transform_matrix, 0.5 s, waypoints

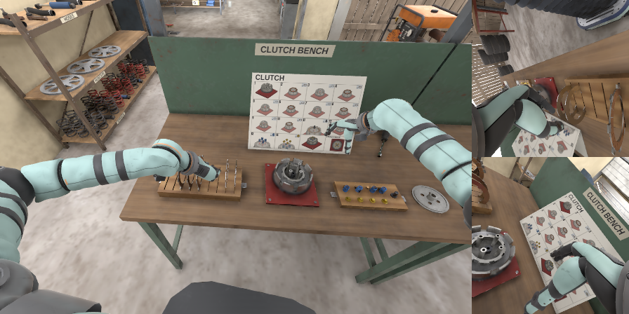R 643 -232 217, 0 0 -100, 83 56 0, 81, tips 13 -10 103, 18 89 104, 3 90 105. L 471 173 192, 80 7 -60, 22 89 40, 10, tips 13 -23 105, 13 -56 106, 5 -36 62. Base. Head 11 47. Camera 74 15 703, 66 13 -74, 19 -98 0
right matrix: -0.556 0.831 0.002 0.643 0.831 0.556 -0.003 -0.232 -0.003 0.000 -1.000 0.217; gripper: 0.081; thumb: 0.013 -0.010 0.103; index: 0.018 0.089 0.104; middle: 0.003 0.090 0.105
left matrix: -0.558 0.225 0.799 0.471 0.452 0.889 0.066 0.173 -0.695 0.398 -0.598 0.192; gripper: 0.010; thumb: 0.013 -0.023 0.105; index: 0.013 -0.056 0.106; middle: 0.005 -0.036 0.062
base: 0.000 0.000 0.000
head: 0.189 0.826

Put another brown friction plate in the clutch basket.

right matrix: -0.556 0.831 0.002 0.643 0.831 0.556 -0.003 -0.232 -0.004 0.000 -1.000 0.217
left matrix: -0.872 -0.020 0.489 0.477 0.022 0.997 0.080 0.276 -0.489 0.080 -0.868 0.180; thumb: 0.012 -0.024 0.105
head: 0.188 0.825
